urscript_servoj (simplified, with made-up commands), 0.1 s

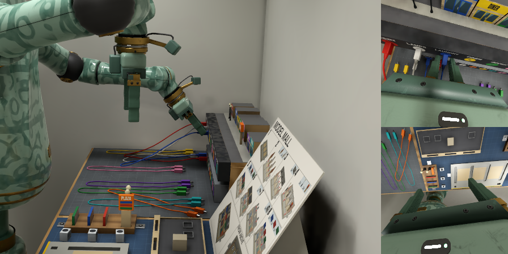R joints 114 49 -98 133 -108 105 -131, 325 -177 299, 0 0 -100, 0 -100 0, 110. L joints 43 54 -46 87 67 -58 32, 596 381 119, 64 -9 -76, -16 -99 -1, 22. Torso joints 414. Base. Camera 222 -1349 539, 19 96 -23, 98 -18 3
right: servoj([1.9956, 0.8573, -1.7143, 2.3169, -1.8853, 1.8246, -2.2811])
right: rq_move(0)
left: servoj([0.7523, 0.9455, -0.7951, 1.5109, 1.1737, -1.0040, 0.5603])
left: rq_move(204)
set_torso([0.414])
set_base([0.000, 0.000, 0.0000])

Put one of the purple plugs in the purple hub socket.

left: servoj([0.7455, 0.9616, -0.7921, 1.5353, 1.1757, -1.0090, 0.5741])
set_base([0.000, 0.000, -0.0003])
